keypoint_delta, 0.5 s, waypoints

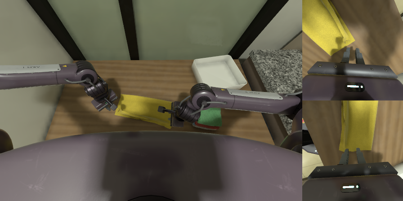R 103 614 207, -15 96 25, 9 -24 97, 23. L -226 630 262, 0 100 0, -74 0 -67, 17. Base. Head 0 64. Camera 721, 0 90 43, 100 0 0

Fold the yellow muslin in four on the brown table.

R500500500 L508521508519499488481499510 B500500500
